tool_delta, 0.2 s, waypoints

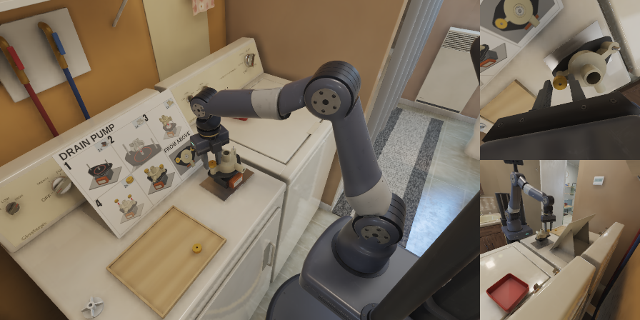R -93 638 662, 0 100 1, 83 0 56, 34. Camera 757, 0 69 73, 100 0 0

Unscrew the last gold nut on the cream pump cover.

R500500501500500602500
